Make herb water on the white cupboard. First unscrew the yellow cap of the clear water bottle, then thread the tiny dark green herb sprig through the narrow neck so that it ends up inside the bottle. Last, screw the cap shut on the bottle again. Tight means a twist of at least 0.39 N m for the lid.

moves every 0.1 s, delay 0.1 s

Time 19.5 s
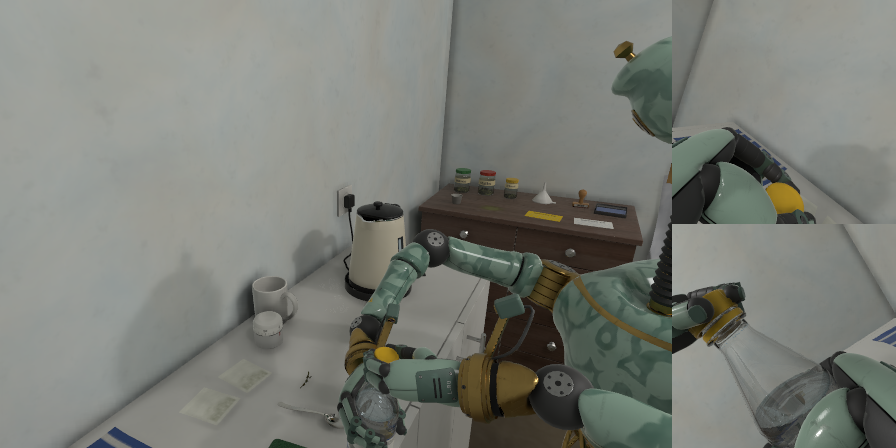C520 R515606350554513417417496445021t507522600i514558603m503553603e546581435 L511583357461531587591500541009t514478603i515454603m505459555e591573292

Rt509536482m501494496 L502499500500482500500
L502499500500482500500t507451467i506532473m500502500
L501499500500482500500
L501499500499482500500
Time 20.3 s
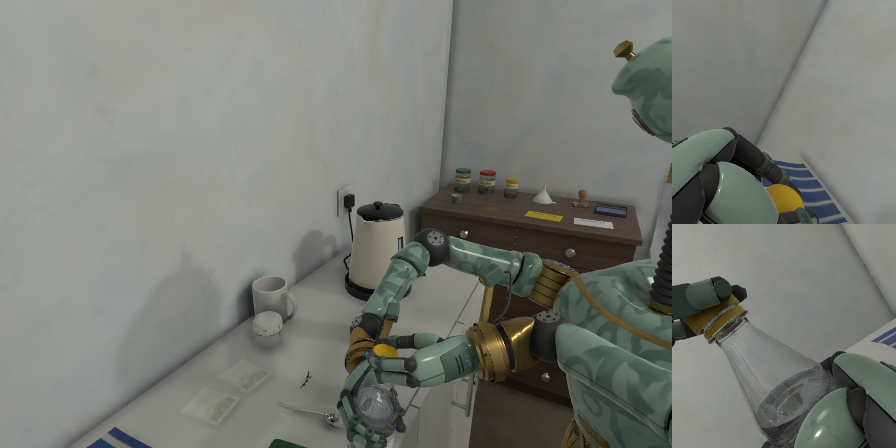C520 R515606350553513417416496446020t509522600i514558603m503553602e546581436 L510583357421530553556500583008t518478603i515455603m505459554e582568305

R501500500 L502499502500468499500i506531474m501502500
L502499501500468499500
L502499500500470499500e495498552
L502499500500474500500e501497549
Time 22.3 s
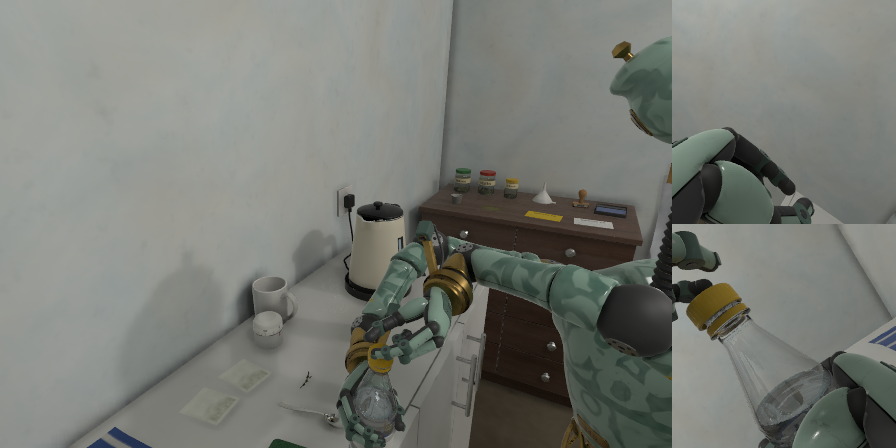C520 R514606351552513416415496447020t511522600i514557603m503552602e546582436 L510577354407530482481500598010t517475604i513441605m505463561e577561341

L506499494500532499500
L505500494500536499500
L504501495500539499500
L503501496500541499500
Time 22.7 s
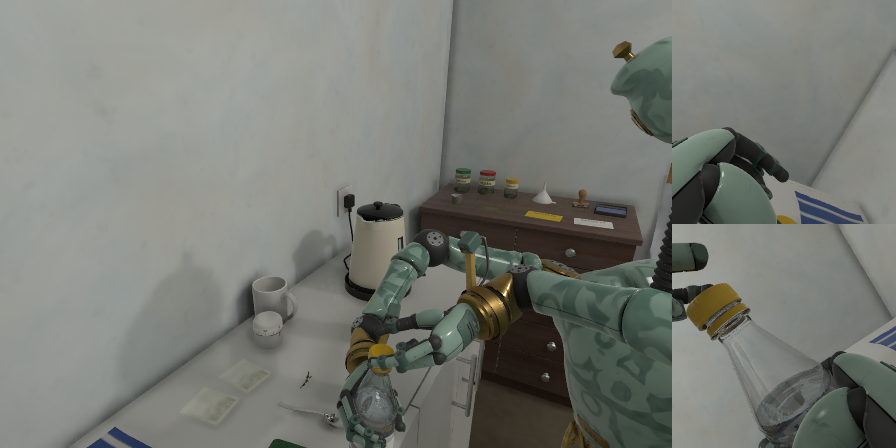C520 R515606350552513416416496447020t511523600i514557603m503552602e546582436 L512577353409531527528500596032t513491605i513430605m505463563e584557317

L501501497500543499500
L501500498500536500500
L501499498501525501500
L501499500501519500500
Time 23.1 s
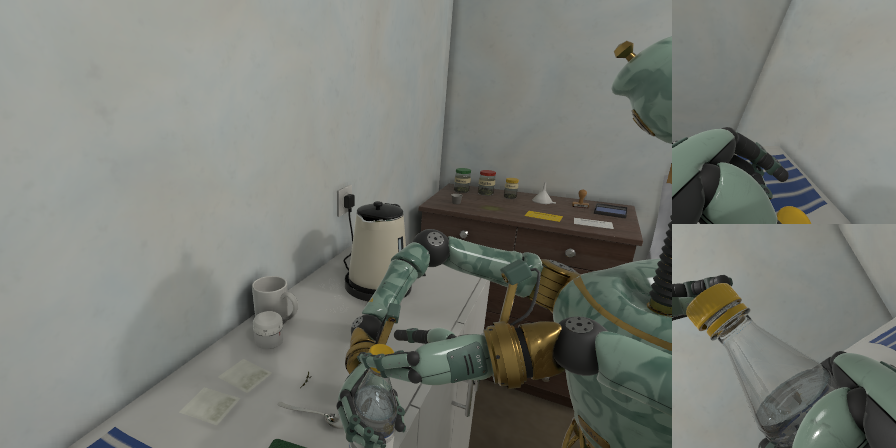C520 R514606350552513416415496447020t511523600i514557603m503552602e546582436 L513577353440532574578500563033t513492605i513429605m505463563e593565294

L500500501500516500500
L500501501500516500500e501494503
L500500500500514500500e498496503
Ri503476492m500495497 L500497500500512501500
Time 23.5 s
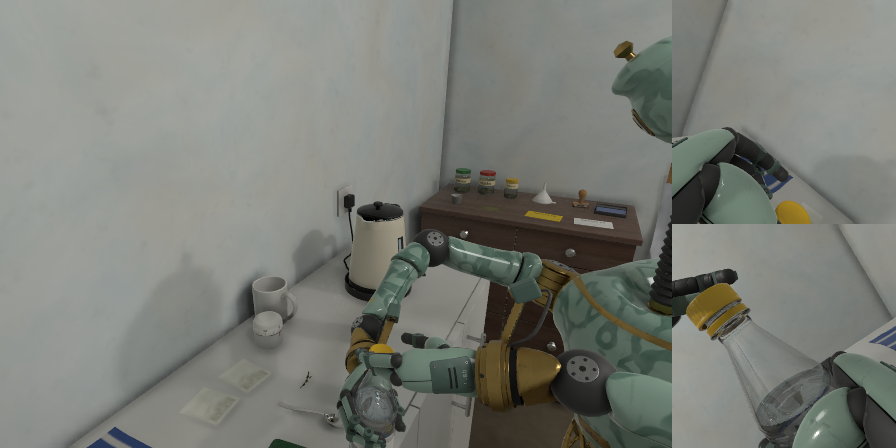C520 R514606350552513416415496447020t511523600i514557603m503552602e546582436 L513578354463531587592499539033t513492605i513429605m505463563e596565292

L500499502500511501500e486522496
L501501502500511500500
L502500502499511500500
L502500502499511500500
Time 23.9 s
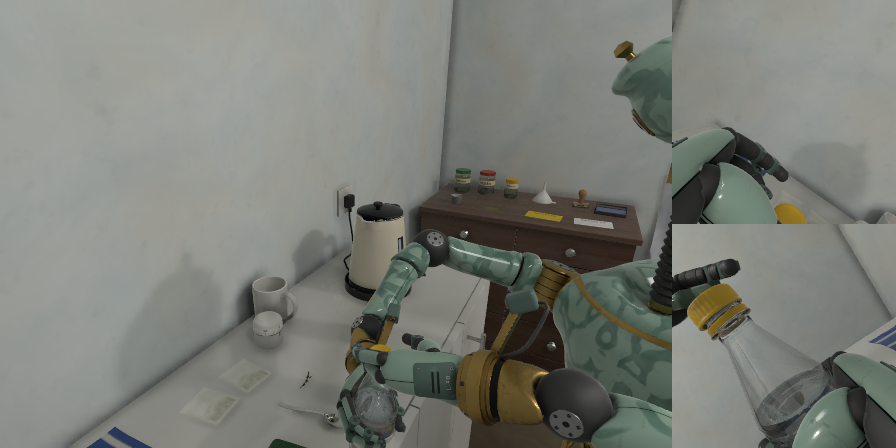C520 R514606350552513416415496447020t511523600i513557602m502552602e546582436 L512577354478531593597500523033t513492605i513429605m505463563e592573290

L501500502500512500500
L500500503500518500500
L499500504500522501500
L501500503500515501500
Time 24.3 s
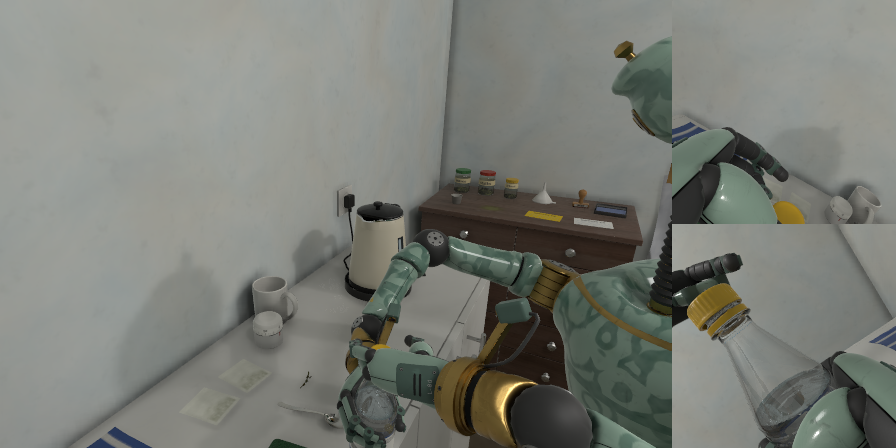C520 R515606350552513416415496447020t511523600i513557602m502552602e546582436 L513577354499531595600499502033t513492605i513429605m505463563e585582292

hold
Rt506537482m501496498
hold
L502501500t500498500i500502500
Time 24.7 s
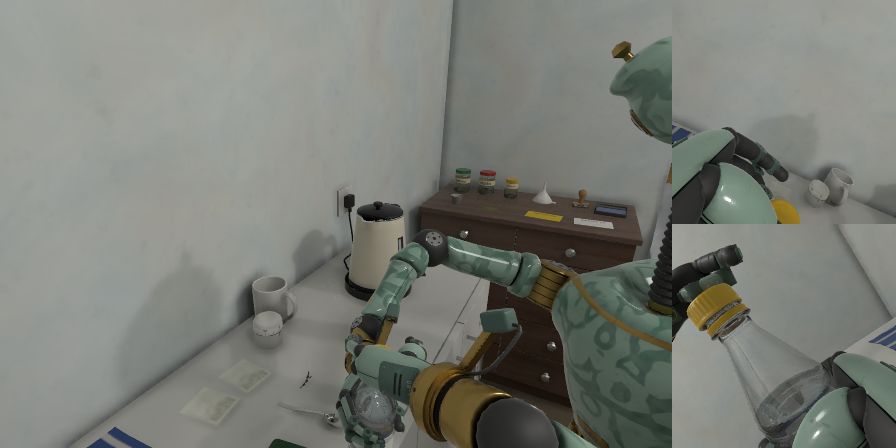C520 R514606350552513416415496447020t511523600i513557602m502552602e546582436 L513577355511531594599500488033t513492605i513429605m505463563e581585295

L500508498500498500500t500499500i500501500
L500514497500497500500i500501500
L501513502t500494500i500506500m500500499
L503509507t500497500i500503500m500501500
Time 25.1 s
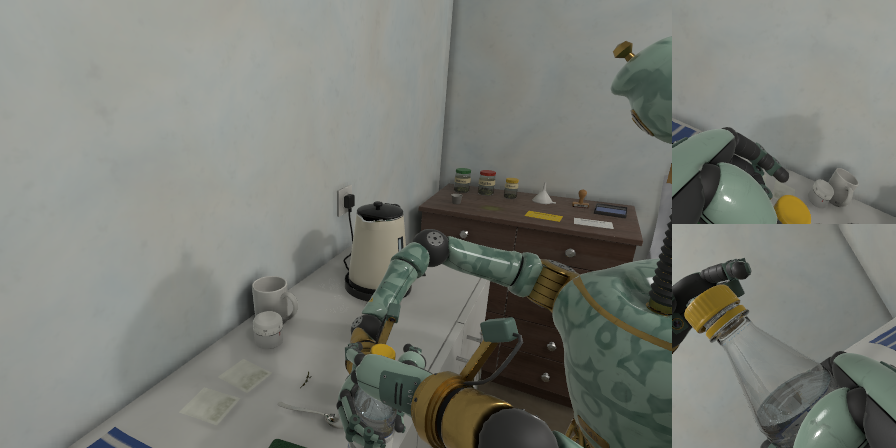C520 R514606350552513416416496447020t509523600i514557602m503553602e546582436 L512580354509531595600500491031t513491605i513430605m505463563e582586294

L503505508t500496500i500504500
L503502507t501490499i501510499m500500498
Lt500496500i500505500m500499500
L502500501t500496500i500504500
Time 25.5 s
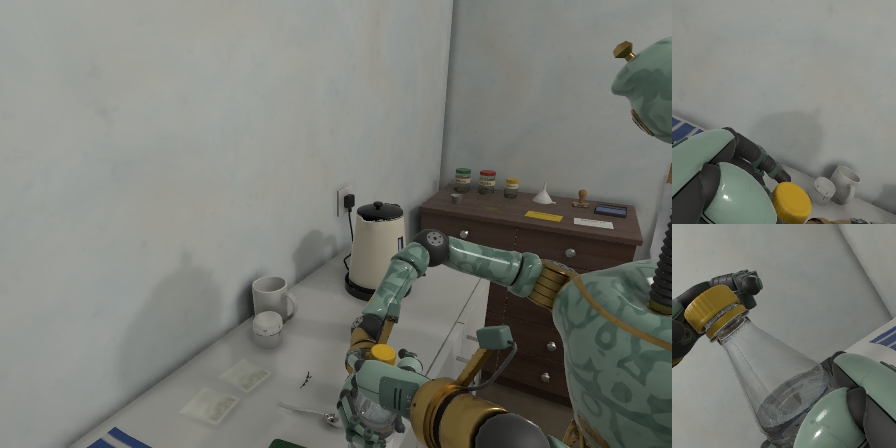C520 R514606350552513416416496447020t509523600i514557602m503553602e546582436 L512583357509531595600500491022t513485605i513437605m505464562e582587294

Lt499497500i499503500m500500501
hold
Lt500496500i500504500
Lt500499500i501500500
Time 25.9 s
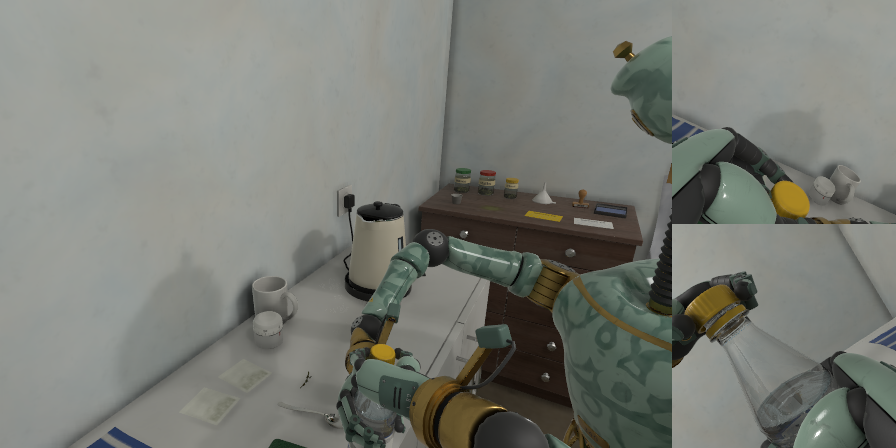C520 R514606350552513416415496447020t509523600i514557602m503553602e546582436 L512583357509531595600500491016t513481605i512442605m505463562e581587294

Lt500492498i501507498m500500499
Lt501485496i502514496m500500497
Lt502481494i502517494
Li502516495m500500497
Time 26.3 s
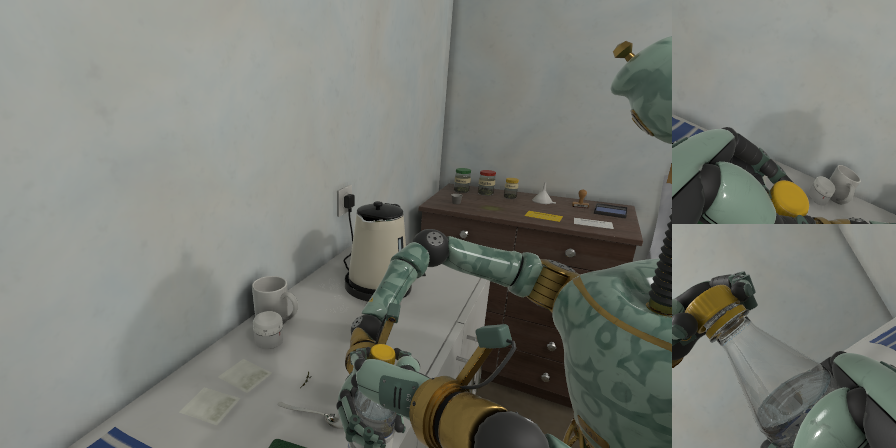C520 R514606350553513416416496447020t509523600i514557602m503553602e546582436 L512583357509531595600500491013t513479604i513444605m505463561e581587294

Lt502482495i502516495m500500497
Lt501486496i502513496e495507504
L502500500500497500500t501491498i501508498m500500497
L502500500500487500500t501493499i501506499
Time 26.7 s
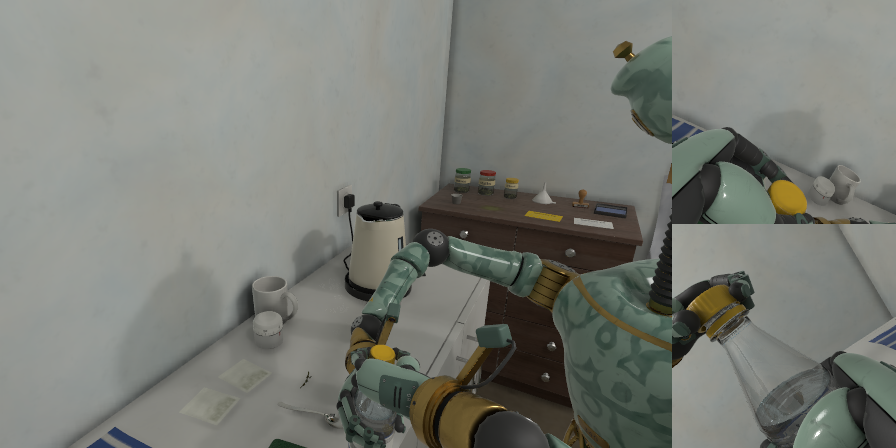C520 R514606350553513416416496447020t510523600i514557602m503553602e546581436 L512583357509531595600500491011t513477604i513445604m505463557e581588294

L503499501500480500500m500500498
L504499501500482501500m500500498e513480493
L503499501500486500500
L502500501500488500500
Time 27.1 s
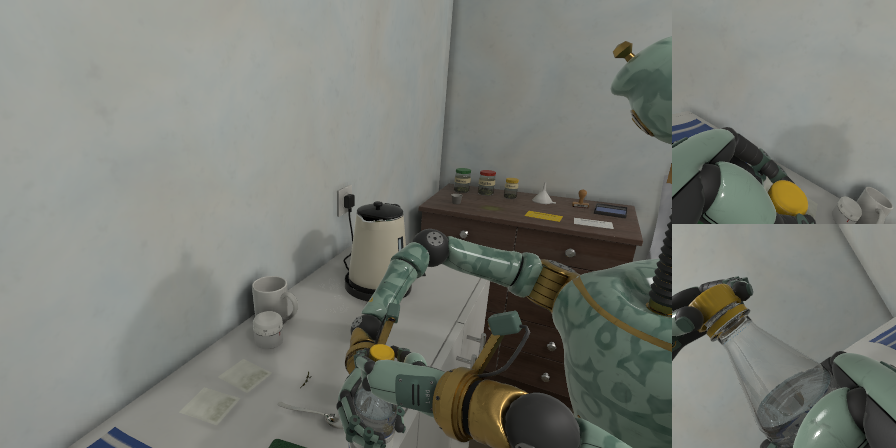C520 R515606350553513416416496446020t510523600i513557602m503553602e546581436 L512583357486531594599501514012t513478604i513444605m505463555e587582290

L501500501500489500500m500499499
L504501502500490499500e505480507
L505502503500488499500e499496503
L503502503500479499500e490510502
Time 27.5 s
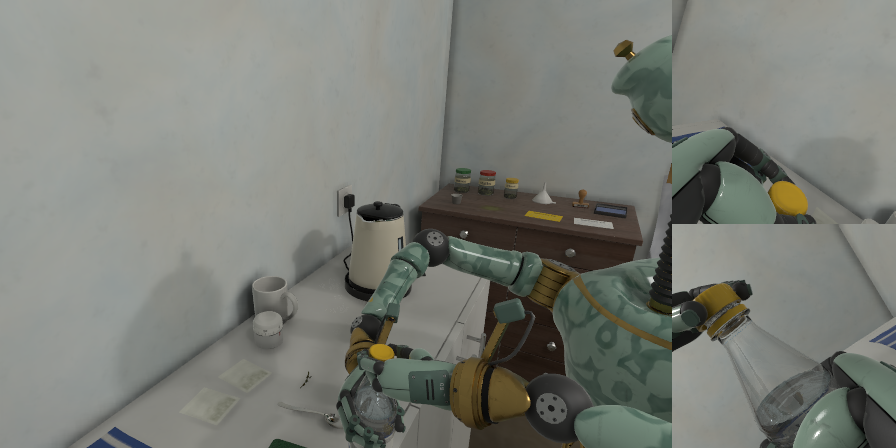C520 R514606350553513416416496446020t510523600i514557602m503553602e546581436 L512583357471532590595500531013t513478605i513444605m505462553e591571292

L501500502501468500500
L501498502501462501500t501491498i501509498
L502498502501459501500t501489497i501509498
L502498502500458501500t501487496i500511497
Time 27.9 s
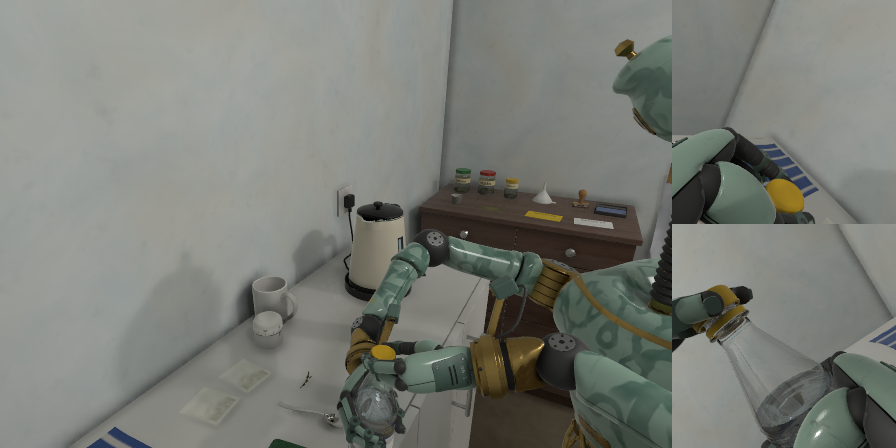C520 R514606350553513416416496447020t509523600i514557602m503553602e546581436 L511583357436532570573500568010t513477604i514446605m505462553e585571297

L501498502500458501500t502485496i501512496
L501499501500460500500t502484495i502514495
L502500501500463500500t502483494i503515494e491496563
L502499500500467500500e499497559
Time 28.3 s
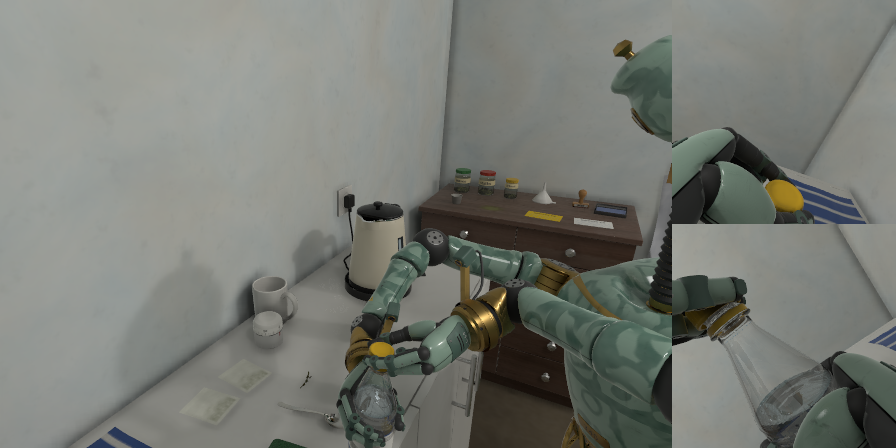C520 R514606351553513416416496447020t510523600i514557602m503553602e546581436 L510583357407531519520500598009t514476604i513447605m505462552e575565323

L502498499500472500500t500485495i501513495e502503552
L503498499500482500500t500493498i500506498
L504498499t500501500i500499500
L503499498500507500500t500502500i501498500
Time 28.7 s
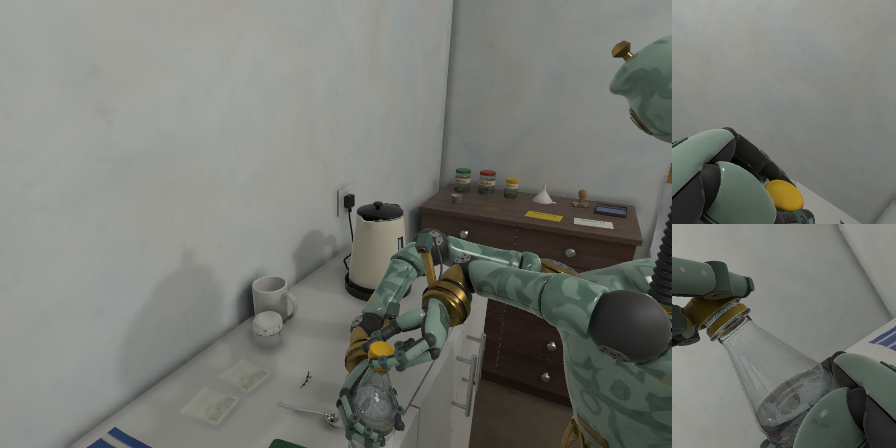C520 R514606351553513416416496447020t510523600i514557602m503553602e546581436 L510583356407531480479500598009t514476604i513447604m505461552e576564344

L504499497500519500500t500503500i501498500
L504500496500527500500t500503500i500497500
L503500496500532500500t500510500i500490500m500501503
L503500497500536499500t499511501i499489501m500500505
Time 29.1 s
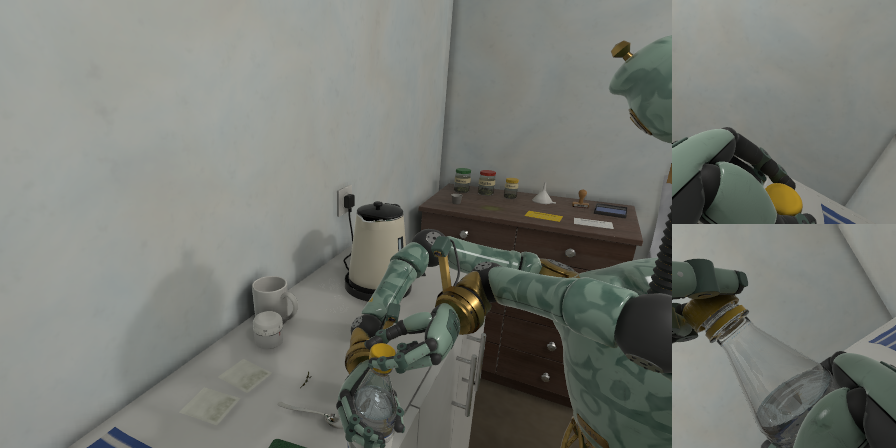C520 R514606350552513416415496447019t509523600i514557602m503553602e546582436 L511582356405530503503500600014t514479604i514444605m505462553e578560332

L502501497500539499500t499508500m500500505
L501501497500541500500t499504500m500500505
L501501497500542499500m500501504
L500501497500541499500i500499500m500501504
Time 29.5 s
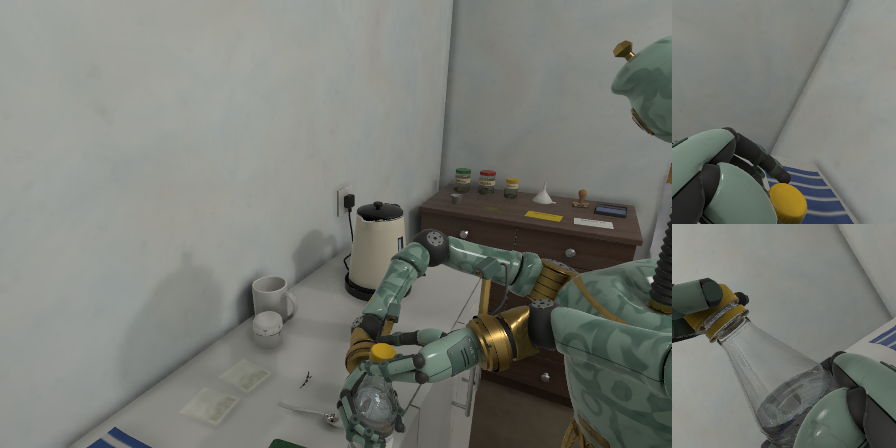C520 R514606350552513416415496447019t509523600i514557602m503553602e546582436 L511582357423531555558500581028t513489604i513433606m505463558e586561306

L500502497500539499500
L500501499500535500500
L499496500502529502500
L499494499501524502500
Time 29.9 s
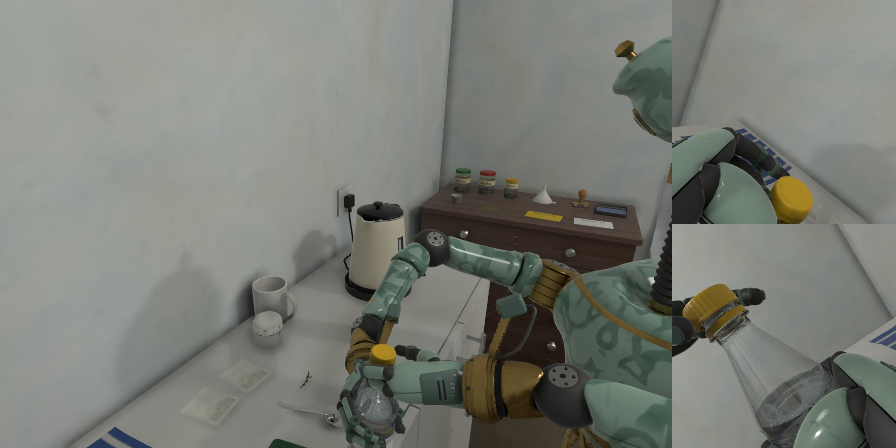C520 R514606350552513416415496447019t509523600i514557602m503553602e546582436 L512584357467532589594499535029t513489604i513432606m505464562e594565295

L500496500500524501500
L501500502500525500500
L502503502500518499500
hold
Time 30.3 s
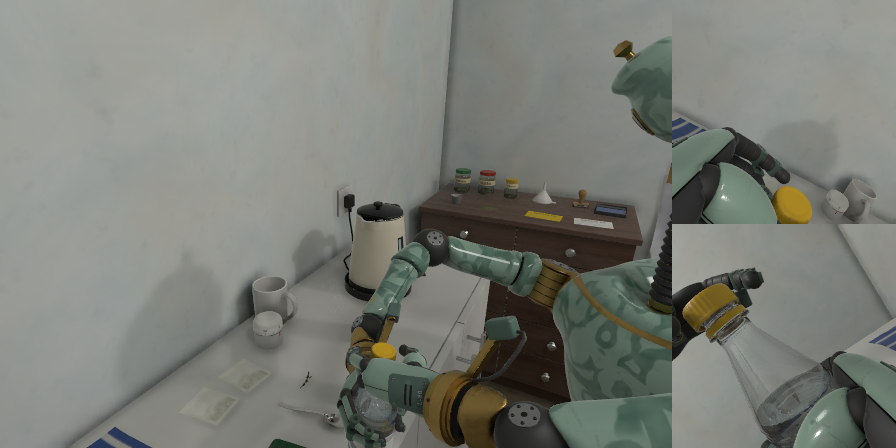C520 R514606350552513416415496447019t509523600i514557602m503553602e546582436 L512582357502531595600501498029t513490604i513432606m505464562e588559306

L504500500500502500500
hold
hold
Lt500498500i500501500
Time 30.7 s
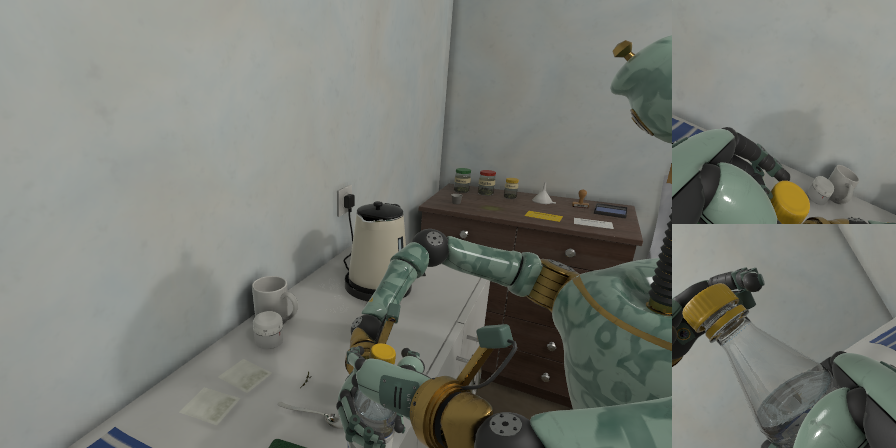C520 R514606350552513416416496447019t509523600i514557602m503553602e546581436 L513582357509531595600500490029t513490604i513432606m505464562e586560307

L501500500t500495500i500505500
Lt500495500
Lt500495500i500505500
Rt509536482 Lt500496500i500505500
